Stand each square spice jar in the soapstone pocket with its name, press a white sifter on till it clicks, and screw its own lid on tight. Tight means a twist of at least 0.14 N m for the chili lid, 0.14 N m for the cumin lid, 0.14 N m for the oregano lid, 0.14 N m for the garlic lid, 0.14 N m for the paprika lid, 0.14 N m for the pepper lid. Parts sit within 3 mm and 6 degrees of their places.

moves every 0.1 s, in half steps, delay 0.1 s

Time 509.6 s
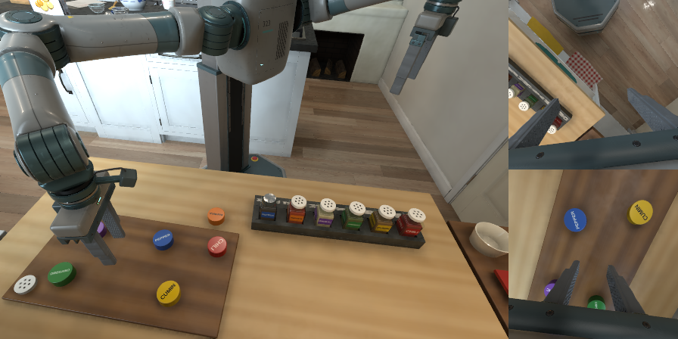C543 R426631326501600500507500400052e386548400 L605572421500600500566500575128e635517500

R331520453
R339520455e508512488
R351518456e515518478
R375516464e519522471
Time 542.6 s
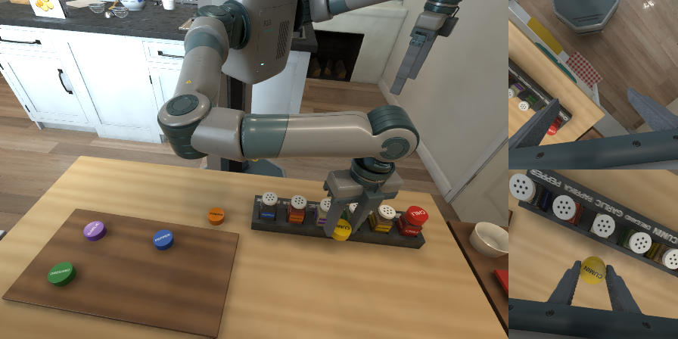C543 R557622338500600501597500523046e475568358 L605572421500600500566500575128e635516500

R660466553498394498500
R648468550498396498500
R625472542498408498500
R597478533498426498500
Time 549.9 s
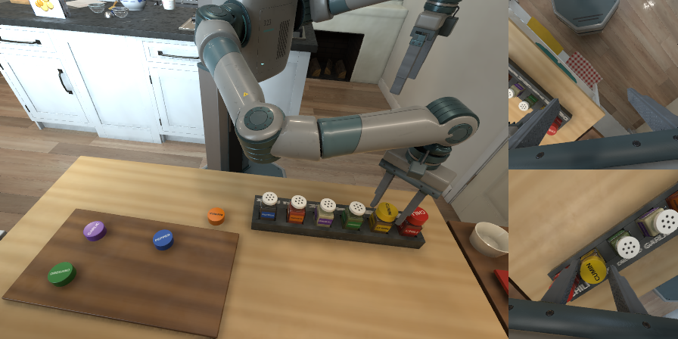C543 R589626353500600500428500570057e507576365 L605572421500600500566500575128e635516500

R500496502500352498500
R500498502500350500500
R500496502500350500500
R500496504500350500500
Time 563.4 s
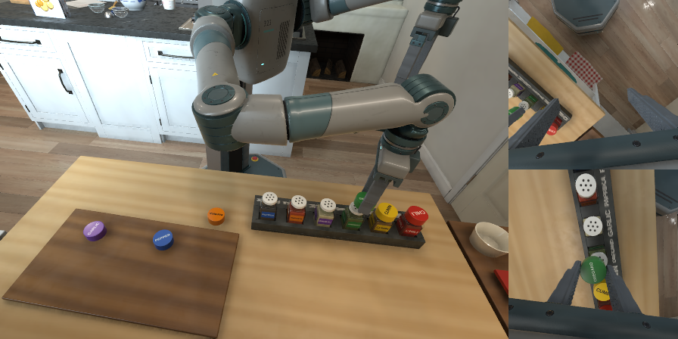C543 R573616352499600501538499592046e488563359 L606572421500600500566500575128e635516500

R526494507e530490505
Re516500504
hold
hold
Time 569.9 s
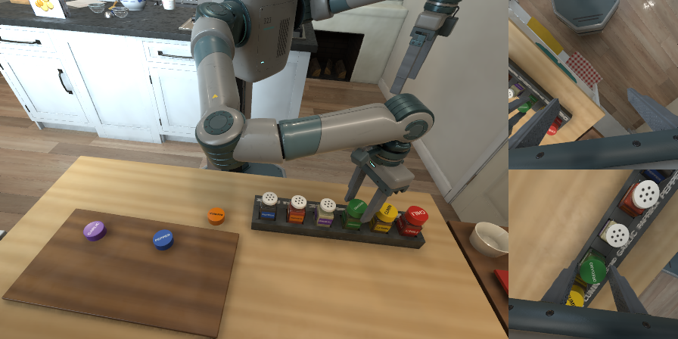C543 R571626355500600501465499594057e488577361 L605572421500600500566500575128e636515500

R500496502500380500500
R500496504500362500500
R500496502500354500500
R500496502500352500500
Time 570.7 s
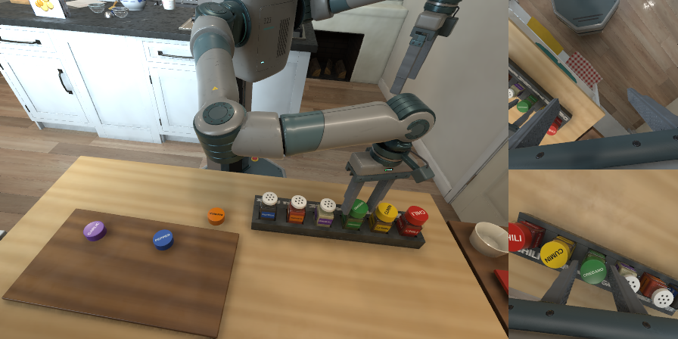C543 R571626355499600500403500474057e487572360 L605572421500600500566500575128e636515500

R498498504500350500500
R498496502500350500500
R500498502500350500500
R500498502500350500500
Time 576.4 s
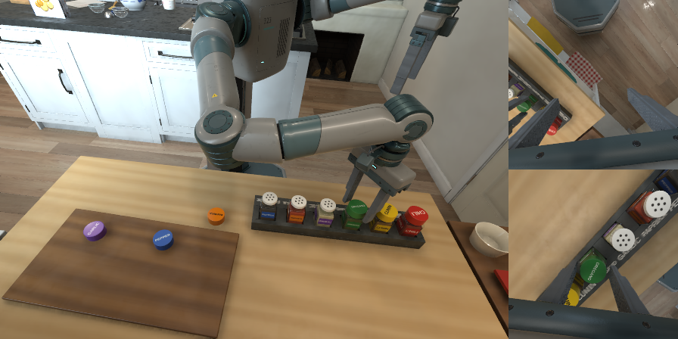C543 R571627355500600500453500588060e487576361 L605572421500600500566500575128e636515500

R458404499498456500500e465406481
R420398498500440500500e421388478
R376420498500432500500e382412486
R346454497502428500500
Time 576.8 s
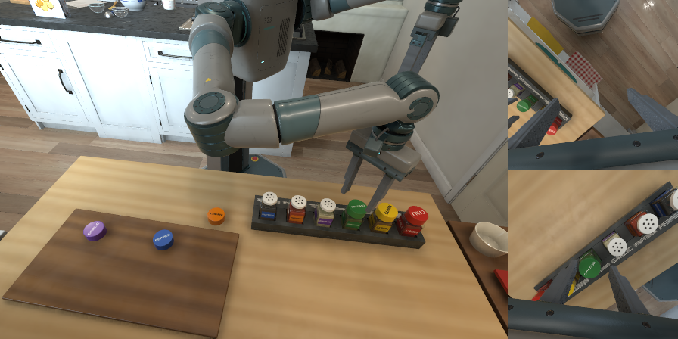C543 R566614354500600499436501577060e482564358 L606572421500600500566500575128e636515500

R328488495502426502500
R324512493502426502500
R322526495500426502500
R322530495500426502500
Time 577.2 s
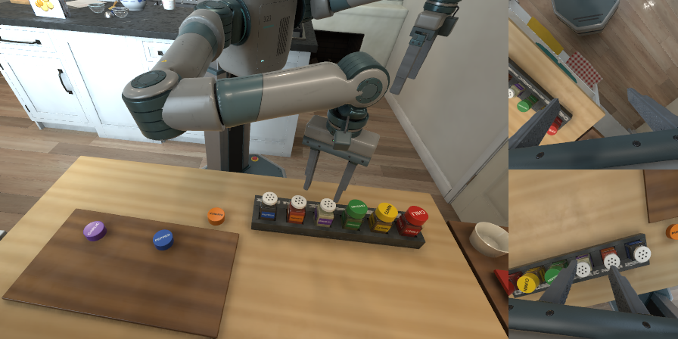C543 R540610353500600500411500546060e456558359 L605572421500600500566500575128e636515500

R322532495500426502500
R322532495502426500500
R324532495502426500500
R322532493500426500500e348476585
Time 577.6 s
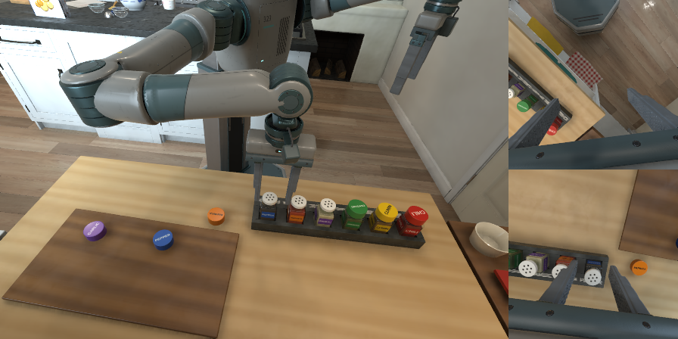C543 R512615352500600500400500507060e428557367 L605572421500600500566500575128e636515500

R324532495500426502500
R324532495500426502500
R324532495500424502500
R322532493500424500500e391456607
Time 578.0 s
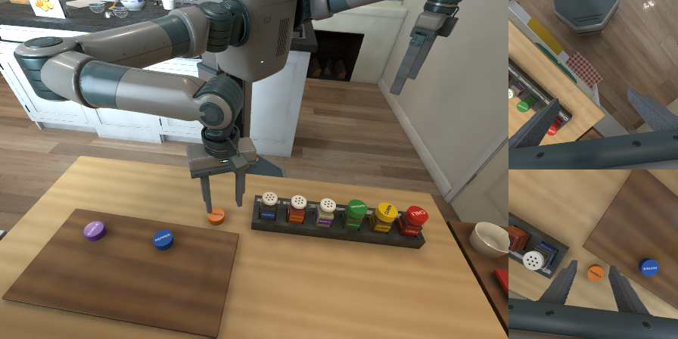C543 R484621351500600500406500466060e404552381 L605572421500600500566500575128e636515500

R322532493500424500500
R322532493500426500500
R324532493498426500500
R324532493498426500500e441470592
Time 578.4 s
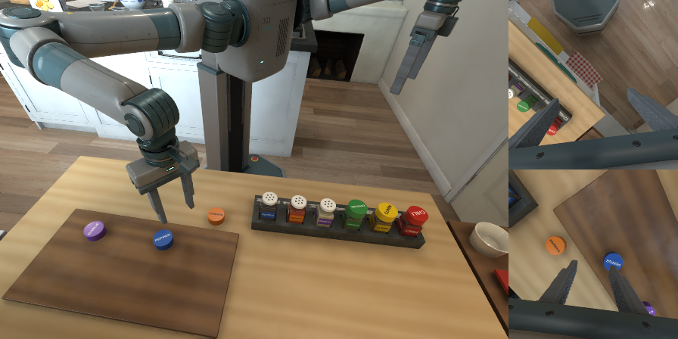C543 R455627349500600501428501431060e387545399 L605572421500600500566500575128e636515500

R324532493498426500500e450478584
R328532495498426500500e458486575
R338530495498426502500e470490559
R360526496500432502500e477498545
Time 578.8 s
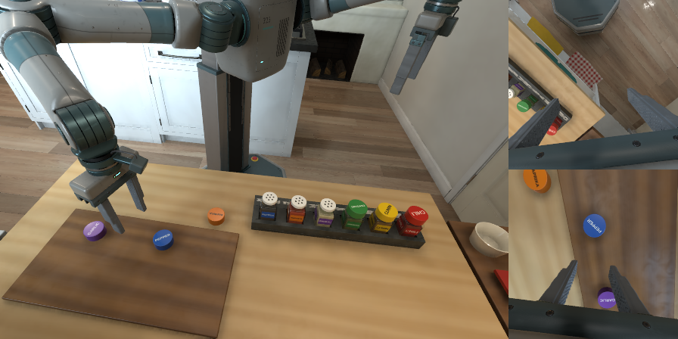C543 R427632348501600500461501408060e378540414 L605572421500600500566500575128e636515500

R390518497500446502500
R424512498500462502500
R458506501
R480502503498490500500
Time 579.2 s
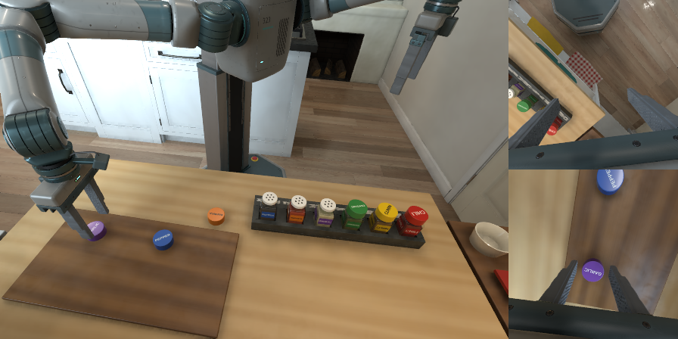C543 R408636347500600501492501400060e375540420 L605572421500600500566500575128e636516500

hold
hold
hold
hold
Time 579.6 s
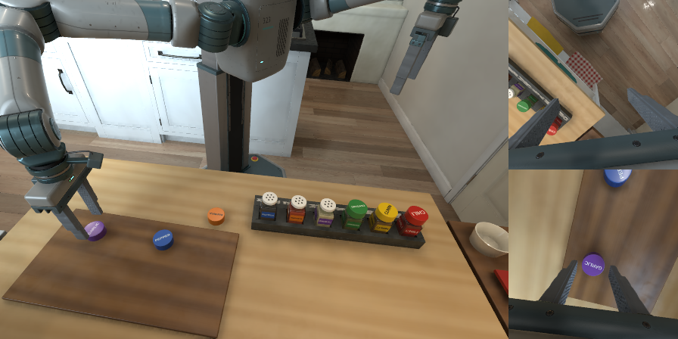C543 R405637347500600500497500400060e375540421 L605572421500600500566500575128e636516500

R502516502e504516492
R502534502e506522486
R502544502
R500538502
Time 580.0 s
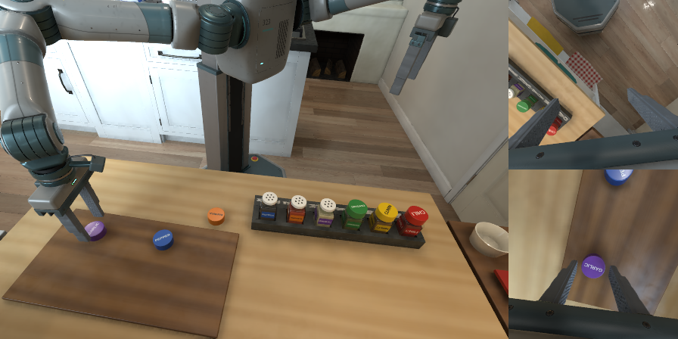C543 R405640347500600500497500400060e375541421 L605572421500600500566500575128e636516500

R500526502
hold
L500498504
hold
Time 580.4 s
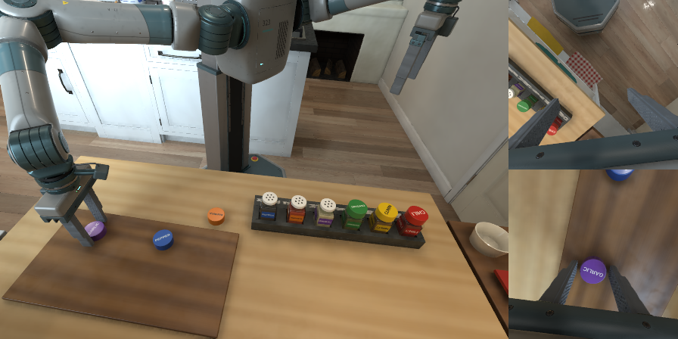C543 R406645347500600500497500400060e375543419 L605572421500600500566500575128e635516500

hold
R500498502500500500460
R500496502500500500460
R500496502500500500460
R500496502500500500490
R504486504500498500490
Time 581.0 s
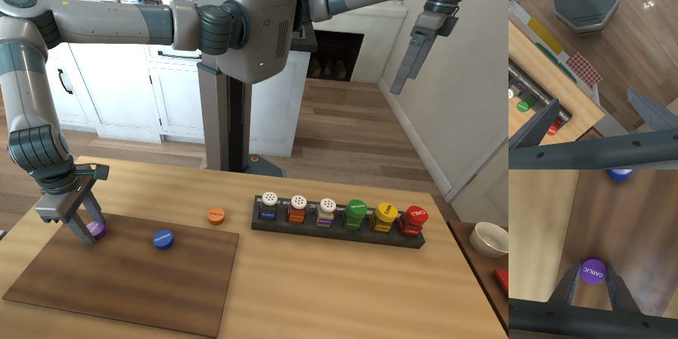C543 R406645347500600500497500400046e375543419 L605572421500600500566500575128e635516500

R510466504500498500490
R536446505500486500500
R576432508500468500500e508496486
R616432509500446500500e515500470
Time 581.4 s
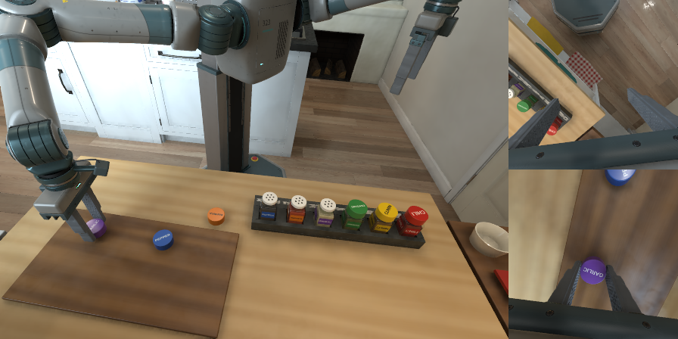C543 R407641347500600500499500400046e375542420 L605572421500600500566500575128e635516500

R646442510500428500500e524510449
R662452511500414500500e534514433
R668462513500408500500e544526419
R671466515500406500500
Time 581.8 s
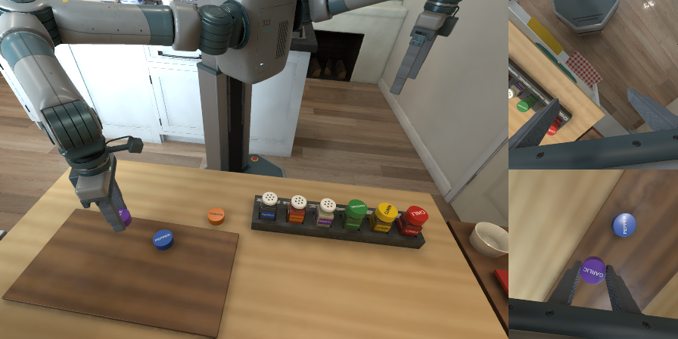C543 R428631348500600500533500406046e378542414 L605572421500600500566500575128e635516500

R673470515500404500500
R675472515500404500500
R675472515500404500500
R674472513500404498500
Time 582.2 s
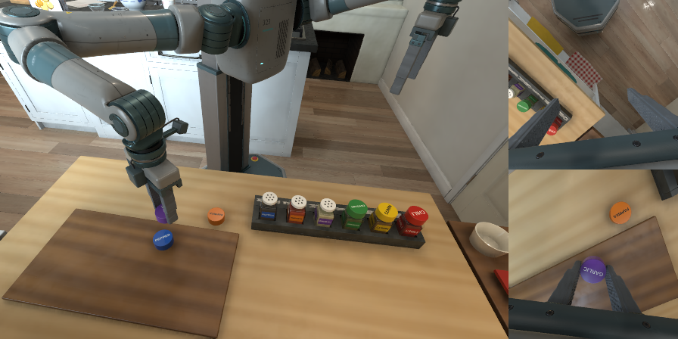C543 R456627350499600500576500435046e387547399 L605572421500600500566500575128e635516500

R674472513500406498500
R675470515500406498500
R675470515500406500500
R675470515500404500500
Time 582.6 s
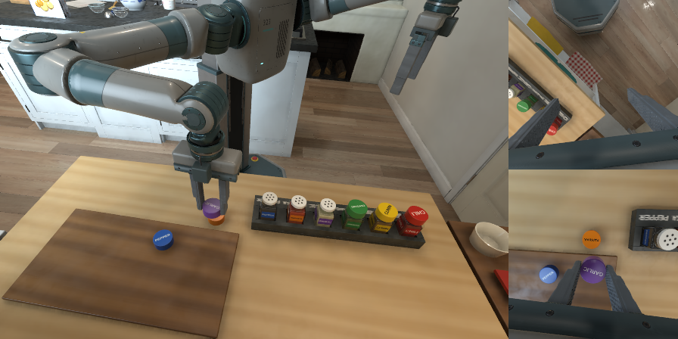C543 R484623351500600500599500483046e404554382 L605572421500600500566500575128e635516500

R675472515500404500500
R675472515500404500500e668528421
R675472515500404500500
R674470513498404500500
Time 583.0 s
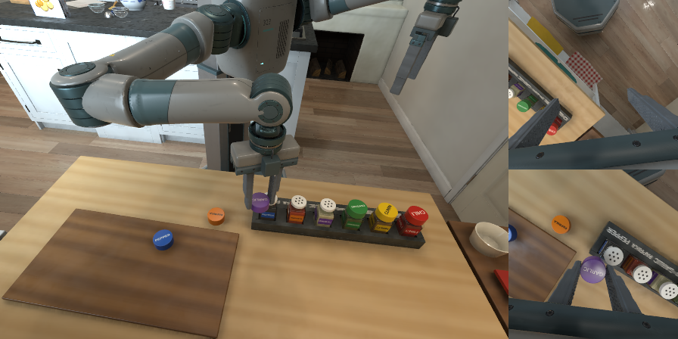C543 R512619353500600501593500536046e428560367 L605572421500600500566500575128e635516500

R674470513498404498500
R668474513498406498500
R658482513500408498500
R632490512500418498500
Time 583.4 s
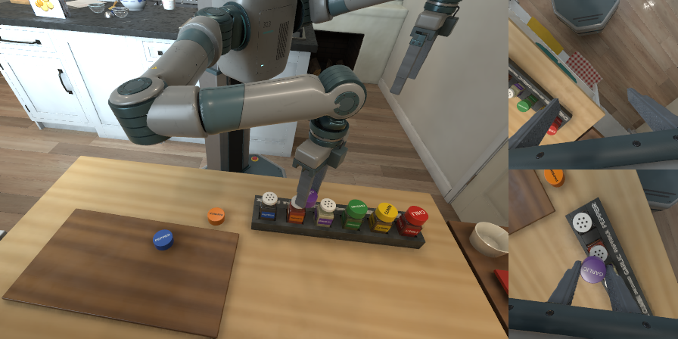C543 R539615354499600501562500578046e456562359 L605572421500600500566500575128e635517500

R600502511498434498500
R564506508498454498500
R534504505
hold
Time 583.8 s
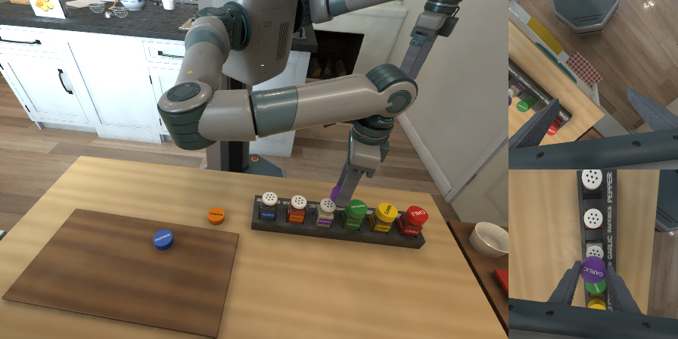C543 R558614355500600500527500596046e474562357 L606572421500600500566500575128e635517500

hold
hold
hold
R488500504500496500500
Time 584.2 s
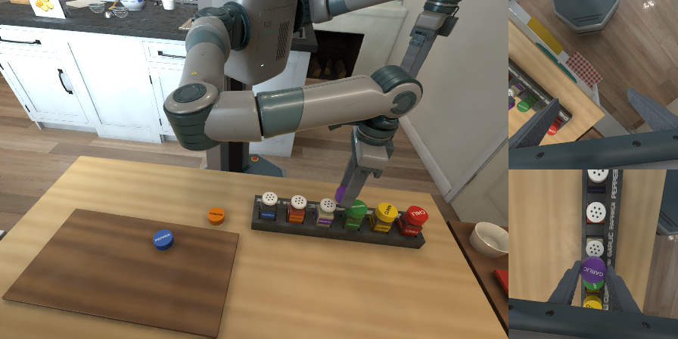C543 R560615355500600500522500597046e476563358 L605572421500600500566500575128e635517500

R478504507500494500500
R466508509500492500500
R460512511500490500500
R466516509
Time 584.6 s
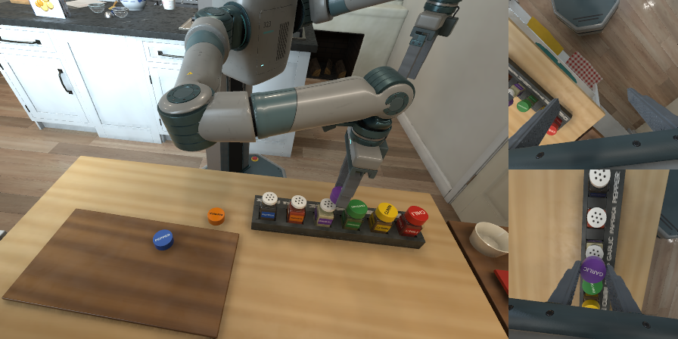C543 R556616356500600500519500598046e473563357 L605572421500600500566500575128e635517500

R474518509500494500500
R486518504
R494518504
R498518504
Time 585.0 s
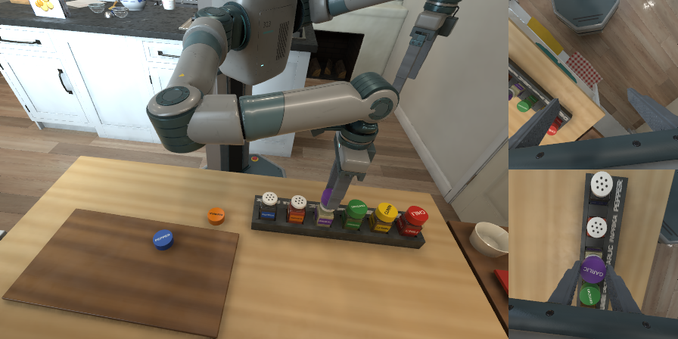C543 R552619357500600500516500599046e468564358 L605572421500600500566500575128e635517500

R498516504
R498516502
R500518502
R500520502
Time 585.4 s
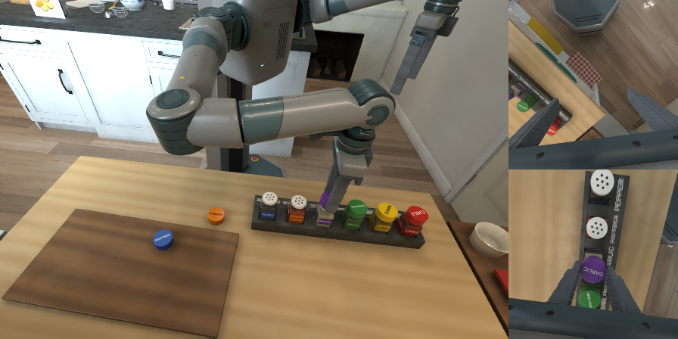C543 R552622357500600500516500599046e468566358 L605572421500600500566500575128e635517500

R500520502
hold
R500506504500504500500
R500502504500528500500
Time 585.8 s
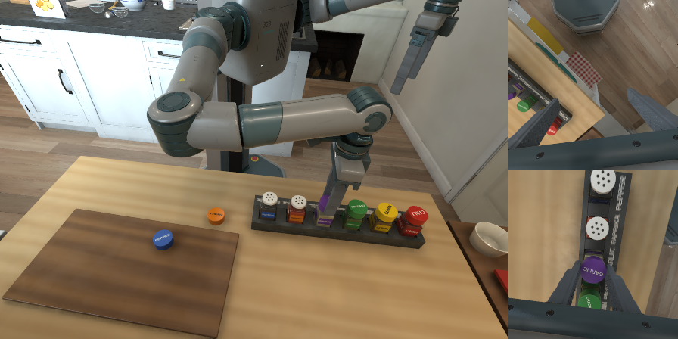C543 R552625357500600500516500599046e468567358 L605572421500600500566500575128e635517500

R500502502500560500500
R500502502500596500500
R500502502500624500500
R500502502500642500500
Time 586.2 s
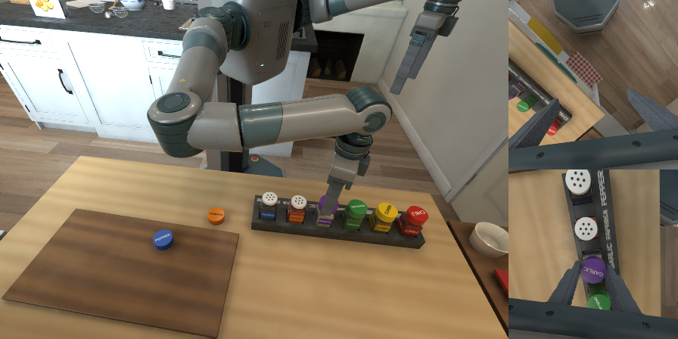C543 R552625357500600500548500588046e468568358 L605572421500600500566500575128e635517500

R500502502500650500500
R500502502500652500500e504504500
R500502502500652500500
R500502502500652500500
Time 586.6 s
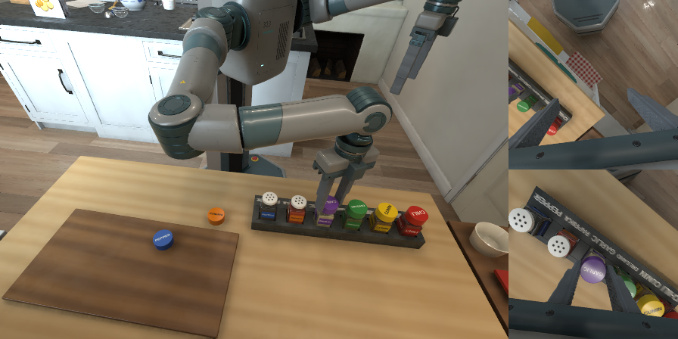C543 R552625357500600500597500526046e468569358 L605572421500600500566500575128e635517500

R500500502500652500500
R500500502500652500500
R500500502500652500500
R500500504500652500500
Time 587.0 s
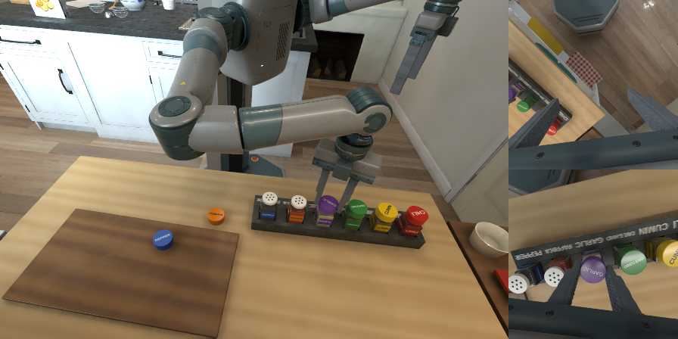C543 R552625357500600500584500446046e468569358 L605572421500600500566500575128e635517500

R500500504500654500500
R500500504500654500500
R500500504500652500500
R500500502500652500500e504502500
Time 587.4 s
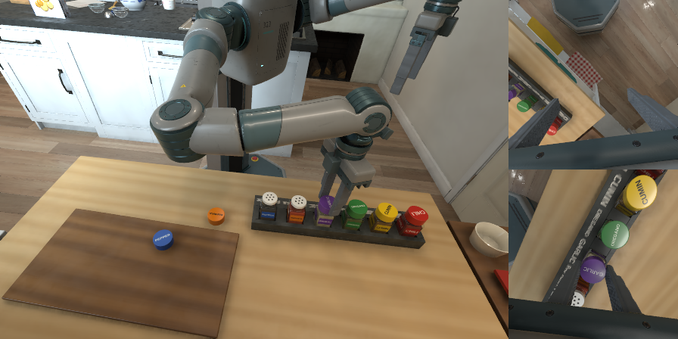C543 R552625357500600500516500401046e468571358 L605572421500600500566500575128e635517500

R500500502500652500500
R500500502500652500500
R500500504500652500500
R500500504500652500500
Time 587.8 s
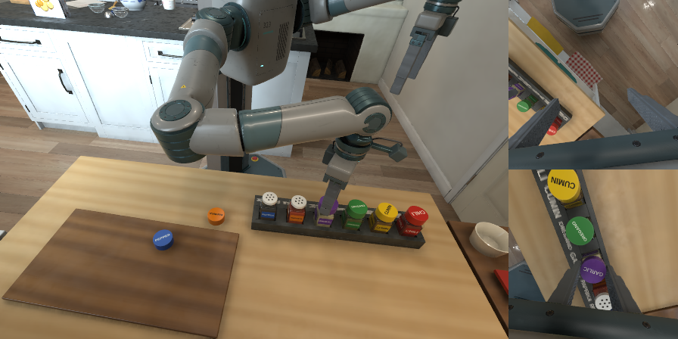C543 R552625357500600500438500422046e468571358 L605572421500600500566500575128e635517500

R500500504500652500500
R500500504500652500500
R500500504500652500500
R500500504500652500500
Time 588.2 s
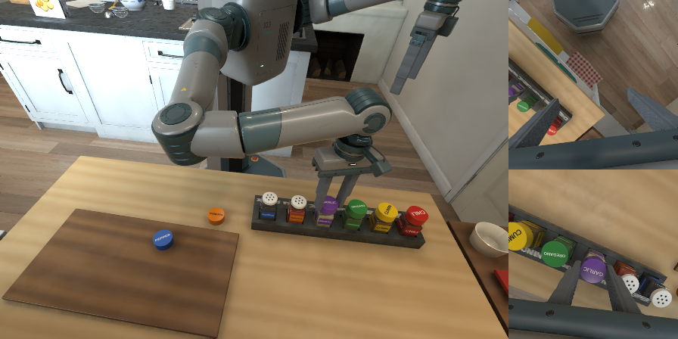C543 R552625357500600500400500494046e469573359 L605572421500600500566500575128e635517500

R500500504500652500500
R500500504500652500500
R500500504500638500500
R500500502500620500500
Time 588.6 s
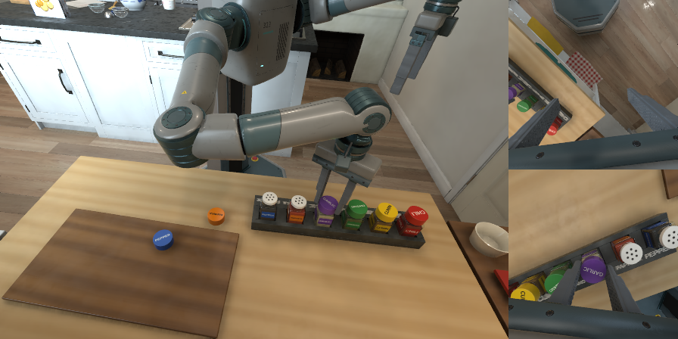C543 R552625357500600500428500570046e469575359 L605572421500600500566500575128e635517500

R500498502500584500500
R500498502500548500500
hold
hold
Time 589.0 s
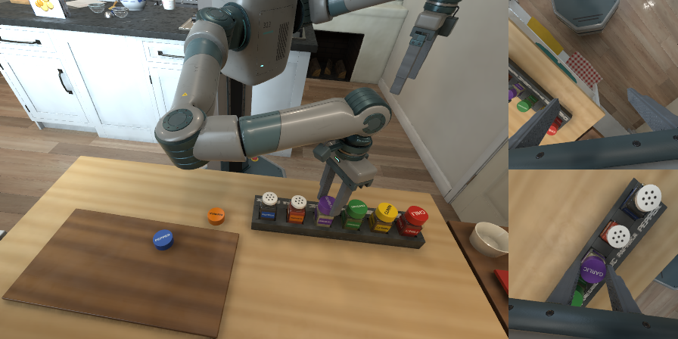C543 R552625357500600500466500594046e469576359 L605572421500600500566500575128e635517500

hold
hold
R500498504500500500511
hold
